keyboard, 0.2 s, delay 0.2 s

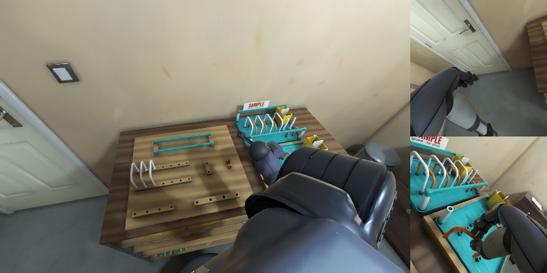R 278 628 430, 13 98 12, 78 -18 60, 5, tips 15 36 124, 24 57 125, 7 55 126, -9 38 63, -21 40 56. L -464 329 -31, 0 100 0, 66 0 -75, 96, tips 15 12 123, 21 -106 124, 4 -106 125, -13 -107 122, -28 -104 102. Base. Head -41 49. Camera 758, 0 75 66, 100 0 0

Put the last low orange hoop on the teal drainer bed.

R> d22 f1 w1 e8 x5
